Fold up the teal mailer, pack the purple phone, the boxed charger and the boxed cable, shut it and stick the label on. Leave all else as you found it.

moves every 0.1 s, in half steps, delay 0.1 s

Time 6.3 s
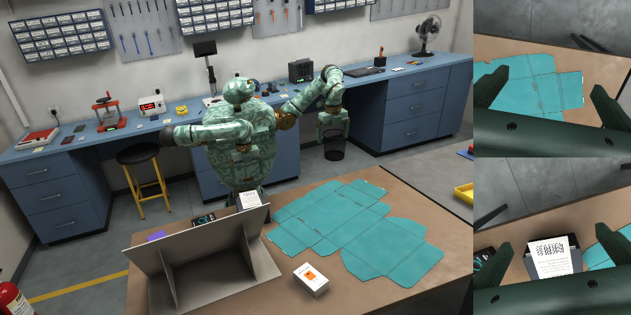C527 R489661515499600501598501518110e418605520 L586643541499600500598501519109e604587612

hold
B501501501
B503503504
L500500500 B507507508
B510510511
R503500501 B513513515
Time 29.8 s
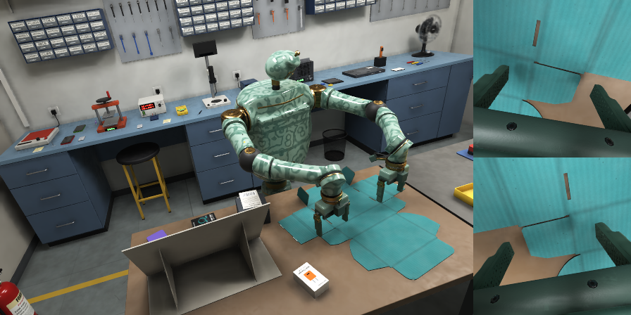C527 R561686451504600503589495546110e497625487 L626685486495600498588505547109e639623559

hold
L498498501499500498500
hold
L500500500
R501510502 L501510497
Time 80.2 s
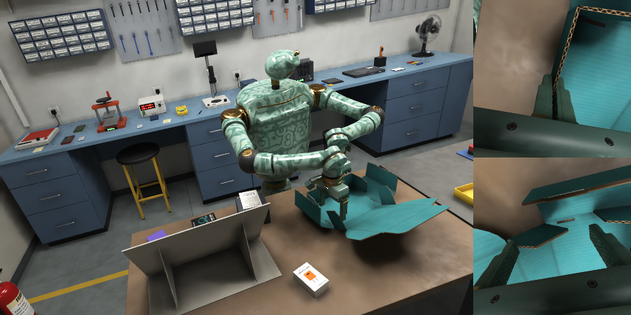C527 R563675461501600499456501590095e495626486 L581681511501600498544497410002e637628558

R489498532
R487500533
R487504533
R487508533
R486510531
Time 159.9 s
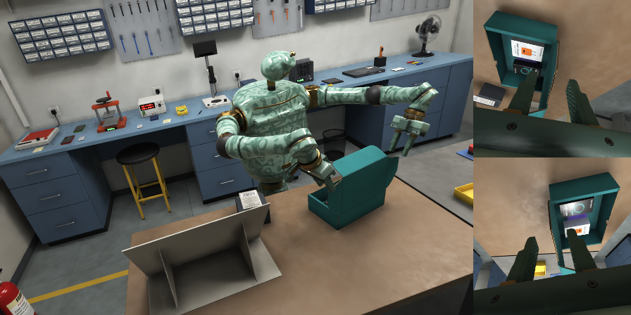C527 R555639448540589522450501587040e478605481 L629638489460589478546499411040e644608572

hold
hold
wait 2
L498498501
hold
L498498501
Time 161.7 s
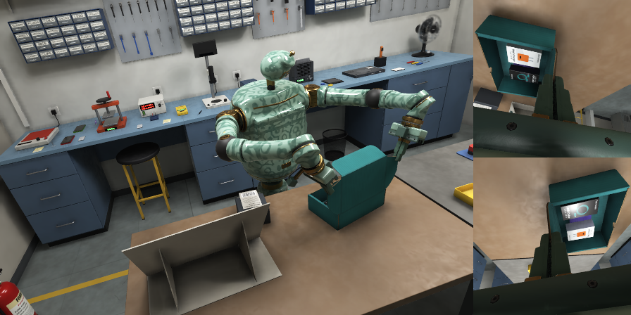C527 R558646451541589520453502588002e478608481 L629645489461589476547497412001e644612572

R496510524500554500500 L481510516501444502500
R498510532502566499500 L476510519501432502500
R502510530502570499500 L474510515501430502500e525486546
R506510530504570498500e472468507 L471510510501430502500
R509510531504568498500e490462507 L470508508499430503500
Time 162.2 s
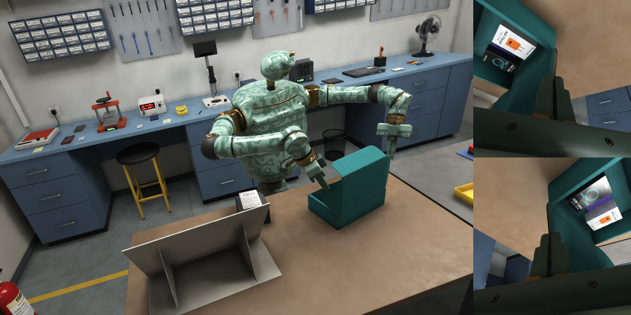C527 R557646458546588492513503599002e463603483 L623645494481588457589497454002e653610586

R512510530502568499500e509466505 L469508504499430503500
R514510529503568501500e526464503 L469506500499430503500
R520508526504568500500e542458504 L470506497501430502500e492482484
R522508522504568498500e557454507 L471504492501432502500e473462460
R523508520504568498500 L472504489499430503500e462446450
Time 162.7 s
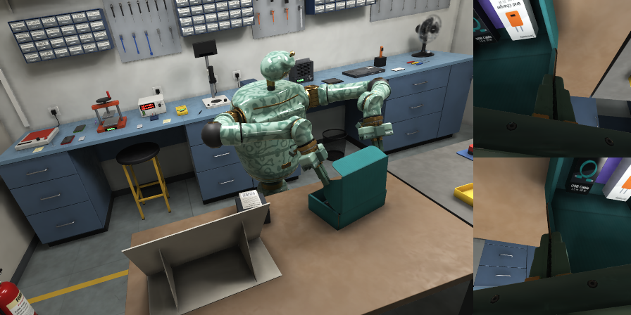C527 R560646464535588468566501575002e467594484 L616646495507588453599499512002e651604584

R526508516504568498500 L473504486499430503500e455452444
R529508513502568499500 L474502484499430503500
R527508509502564499500 L479502484498436501500
R518508505502538499500 L489502487498460501500
R504508498500506500500 L500502496500492500500
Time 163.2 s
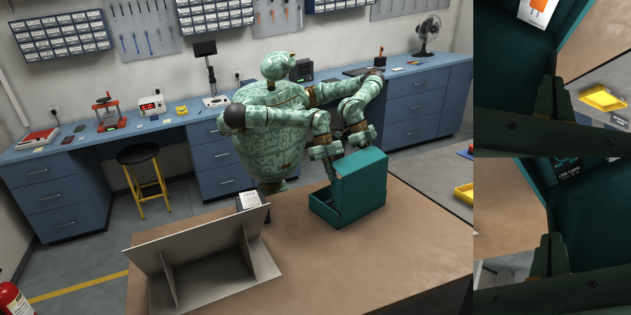C527 R566646469512588454597500524002e488582489 L609646492531588465574501567002e638591569

R487508491501460502500 L517502507502540499500
R471508483501420502500 L532504515502580499500
R466508477500402504500 L541504515504598498500
R468508471500402504528 L541506511504598498528
R477508471500418504500 L536506505502582499500
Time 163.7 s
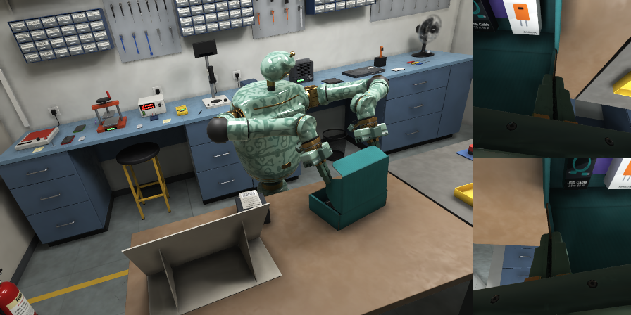C527 R561646465534588467568501573003e473591485 L615646495508588453599500516002e648600580

R483500475499436503524 L531502500502564499534
R476472483498448501500 L528472511502552499500
R469452491498456501500 L524452522500544500500
R478462495500474500500 L515462517499528498500
R492488497500492500500
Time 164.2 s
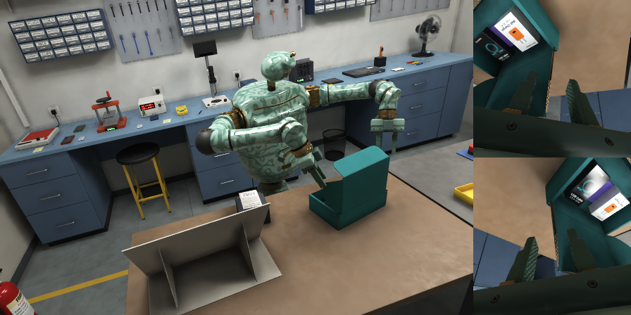C527 R554641460545588488522502598040e460600484 L623640497484588456593499464040e653607589

hold
R500500500
R499498503500500500500
hold
R498498496499494498500 L504496500498506501500
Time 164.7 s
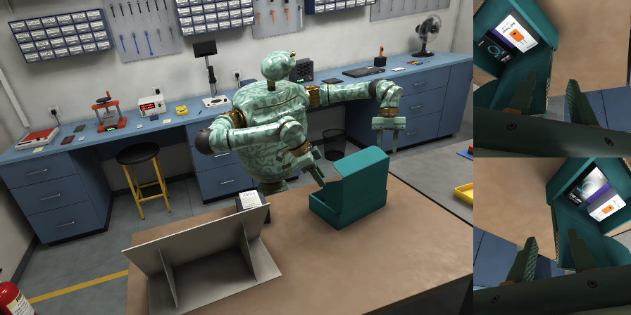C527 R554640460546588489520502598040e460600484 L623640497484588456593498462040e654607589

R496492491498484496500 L512492496497518504500
R491484482499468494500e497506499 L521486494496536504500
R488478470500450491500 L533478490492554506500
R491480464501438488500 L536480482488564508500
R500490464502436486500 L531490473489566510500
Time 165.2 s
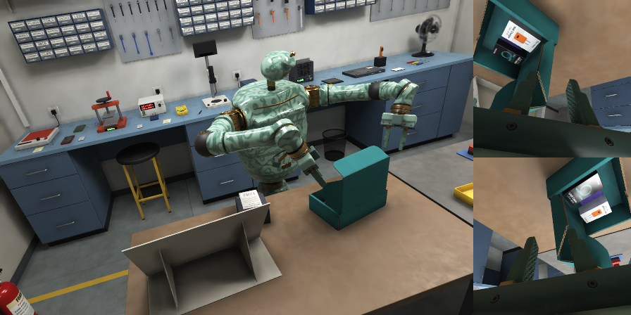C527 R552637455552586503491502600040e459602484 L629636495467585460576499435040e653609588

R507498470503444487500 L524500472493558508500
R509504478500460491500 L515506477494544505500
R508504489499476494500 L506504486495526503500
hold
hold
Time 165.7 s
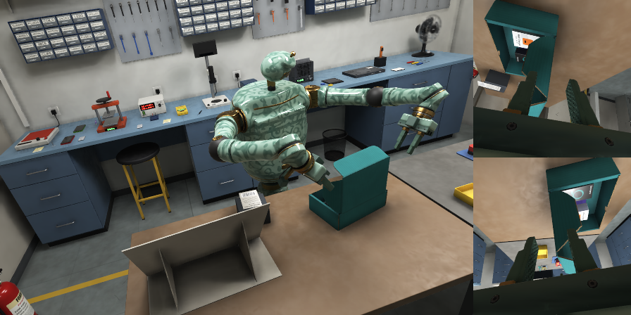C527 R554637448553581526453502588040e471607481 L634636489448581472544498410040e645611573

R498500501
L500500500500500500500
hold
hold
hold
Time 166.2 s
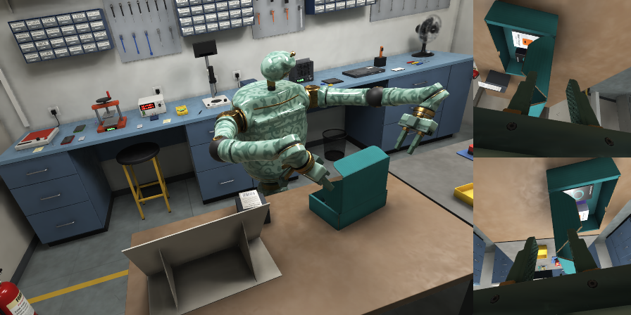C527 R554637448553581525454503589040e472607481 L634636489448581472544498410040e645611572

R513518505 L488518493
R526536507501500502500 L475536486502500499500
R526538507 L475538486
R521526510 L480528492
R512516521500496500500 L478514500498504501500
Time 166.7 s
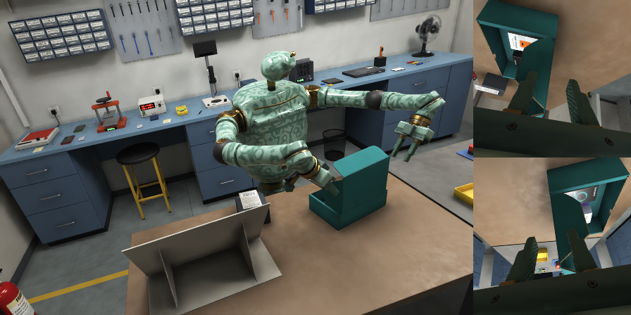C527 R559644449553581526454502589040e474610481 L629643486448581473544498410040e644614571

R510506529499492498500 L472506507500508500500
R512502530500490500500 L470502506500510500500
R515500526500488500500 L470500503500512500500
R521498525500486500500 L470498499500514500500
R524498522500486500500 L471498495500514500500
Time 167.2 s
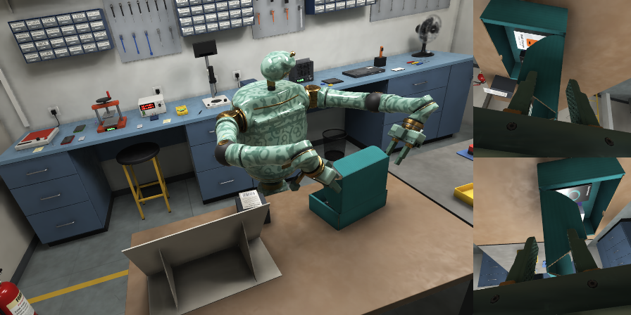C527 R562645456550581530446502584041e476612481 L622644487446581478536498407040e643616570

R524500517500488500500 L471498492500512500500
R521500516497490499503 L474500493497510499503
R510502520489490496500e491498500 L479502504490508494500e509502513
R496506524479492490500e459502498 L483506515481510489500e528510539
R487510529471490486500 L484510526472512485500
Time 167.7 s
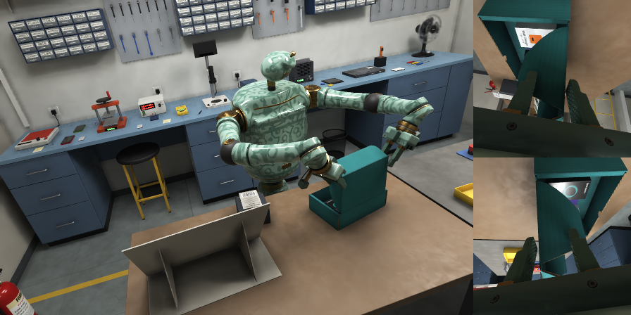C527 R567646461548582531437507578044e480611481 L616645486446582479526492404040e641616568

R485514532466488486500 L481514529467512483500
R487518533463488485500 L480518532465512479500
R487522533462488486500 L482520531467512478500
R488520530464490486500 L482522527468512480500
R489522528467492487500 L483524524471510481500
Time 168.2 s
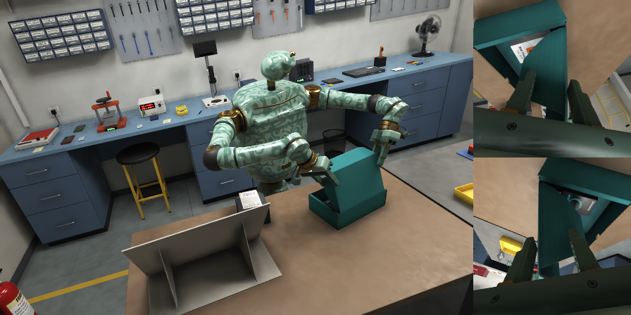C527 R563651470559581507433543561044e461617482 L611650495459581457509456410043e652625586

R491526522469496486500 L487526522471504481500
R490528521468498485500 L488528521470502484500
R492526520471500486500 L489526519471502486500
R493522517473500486500 L492524515473500486500
R495518512479500490500 L495522512479500490500
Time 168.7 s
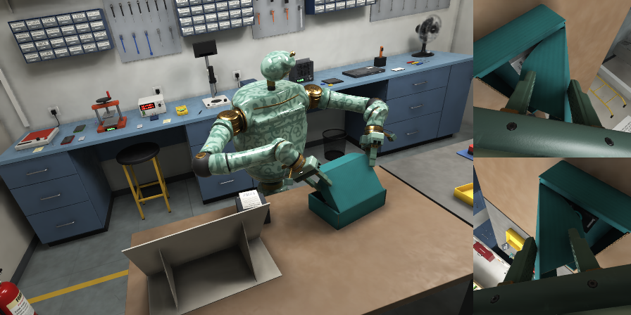C527 R561657475568572488439565545044e452623485 L608656499469572438499434424043e654632597

R496514506485500492500 L495518509486500494500
R499508503491500495500 L497510504494500496500
hold
hold
hold
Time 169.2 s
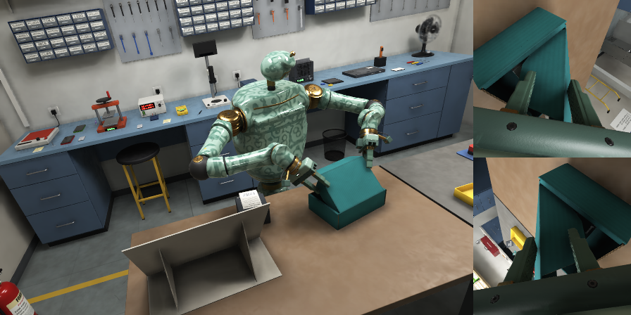C527 R560660476571567481442572538044e449627487 L607658501472567431496428431043e655636602

R483490493500500500513 L498502501
R464478486501500502525
R450452485505506511500
R450430489512516525512
R478426504524526544500e555406475
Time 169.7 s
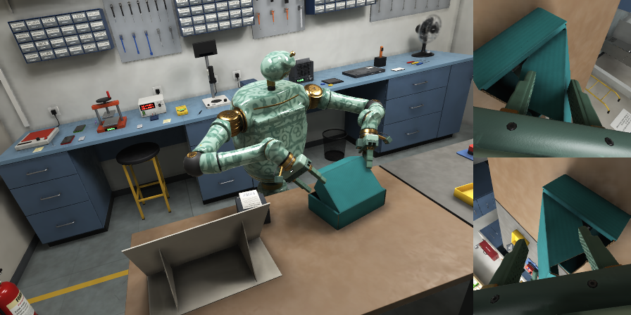C527 R552653473567572481439567542080e444623488 L607659501472567431496428431043e655636602

R511436522535534561511
R545462538543538568500
R570486550549540567512
R580500554549540563500
R579504555545538556500
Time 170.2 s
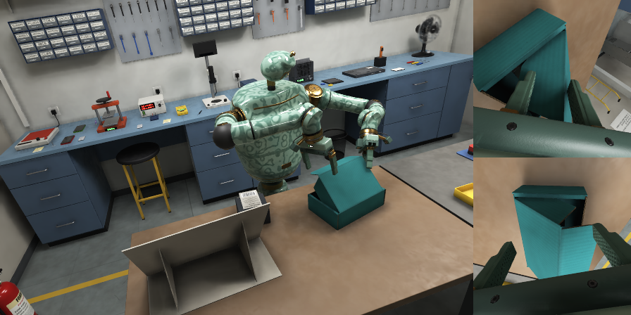C527 R561642481513599501438507578104e477596483 L607659501472567432497428431043e655636602

R571514554533528539500
R561526546520516522500
R544532534510508511500e563536520
R527526522504502503503
R512514510
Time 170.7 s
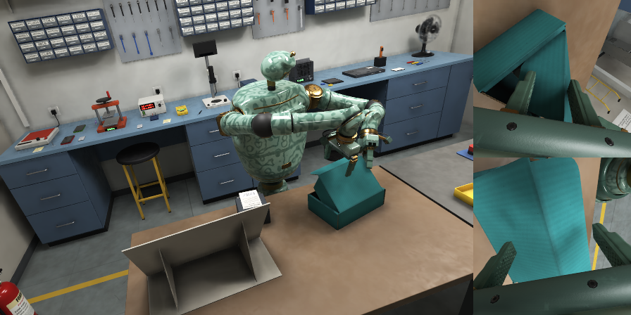C527 R577648493487596523456473586105e512594493 L607659501472567432496428431043e655636602

hold
R498500501
hold
hold
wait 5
R492510502500498500500
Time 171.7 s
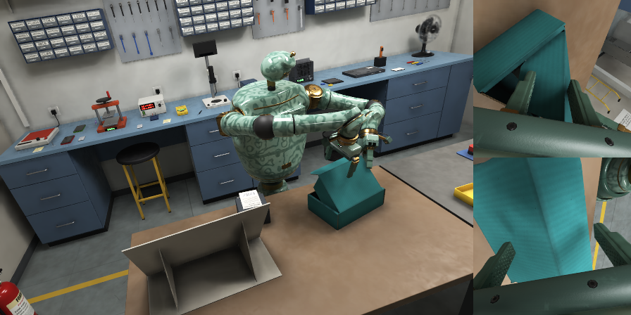C527 R578650494488597523455474586107e513596493 L607659501472567432496428431043e655636602

R489520505503496501500
R492520506
R497516504497500499485
R501518497480500492500
R503520492467500483473
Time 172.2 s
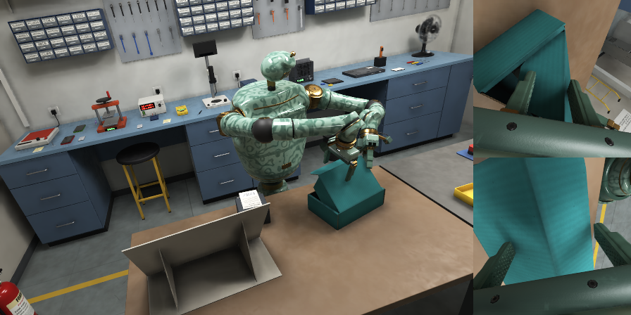C527 R576654494488597521454476585094e511599491 L608659501472567432496428431043e655636602

R505514491466500481500
R505510491474500484488 L501496502500500500512
R505508488481500489500 L516490510
R505506488486500494490 L533482522500498500508
R505506491488500495491 L547470537503486501500
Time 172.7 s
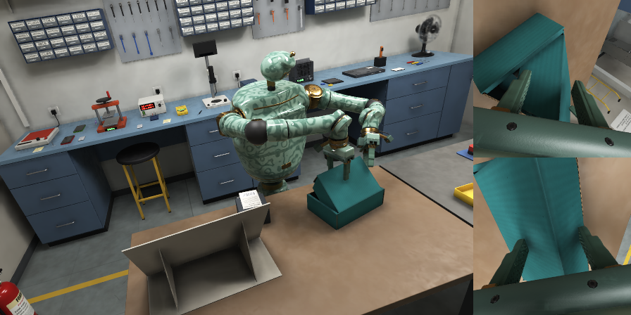C527 R578658491502600495452505588059e505598488 L611657503473568432497428430063e656635606

R503508496488500493496 L554462549510472502500
R498518501481500489500 L545476556520448504500
R496528504476500487493 L536494560528428506496
R493528508481500489500 L533504562529418508500
R493524508488500493500 L531506563529416510500
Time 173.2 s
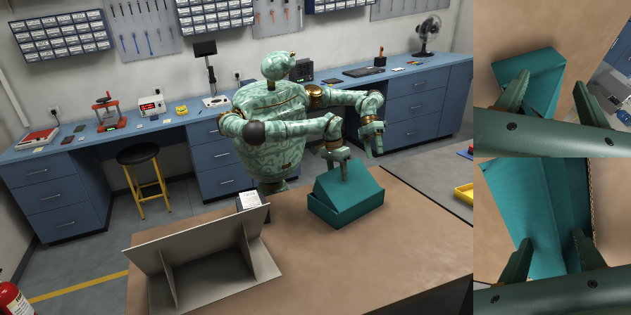C527 R578662492511597480454523586054e502599487 L621653517498578437531441426059e658627613

R495524507488500495500 L528506564526416516500
R495524507487500495500 L523506564522414522495
R496524504486500494500 L524508566520414526500
R496522504486500494500 L521508565518414527500
R496514502492500497500 L519506564512416530500
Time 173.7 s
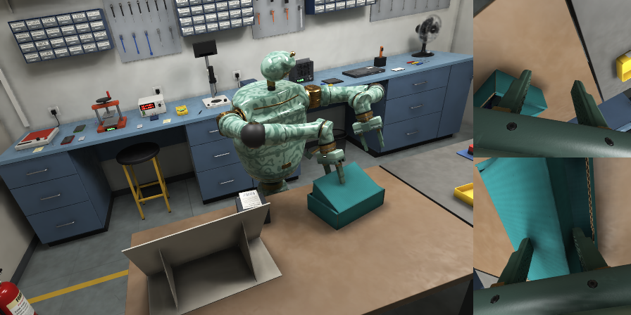C527 R577667494519592466456539581054e501601486 L629655536521592468591470471054e659617612

R498506501 L518506563506416530496
L515506562500416531500
L513504558497420530500
L511504546498438523500
L508502530499458516500
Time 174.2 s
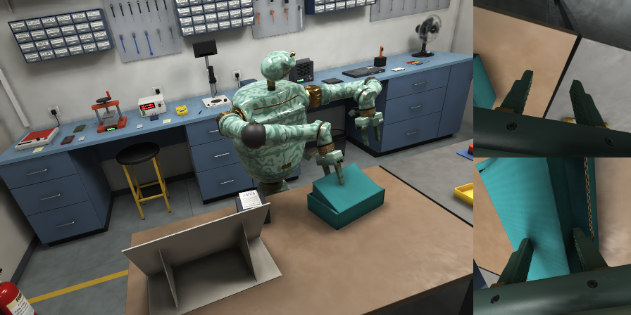C527 R577668494519592465456540580054e501601486 L633657551512597480593495536050e659614624

L503500514499478507500
hold
hold
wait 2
L500500500
L501502497
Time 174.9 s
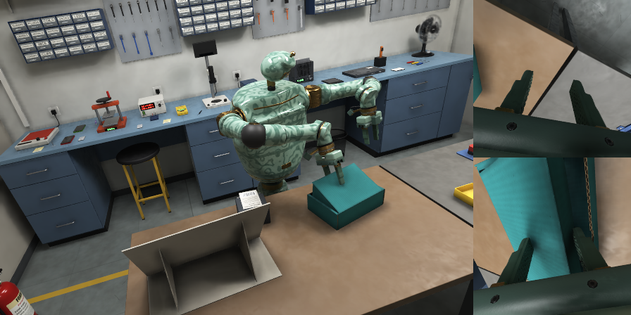C527 R577668494519592465456540580054e501601486 L634657553510598482587500549050e659613629

hold
hold
hold
R493502508525500514514
R487502518546500526529
R487506522547500523500
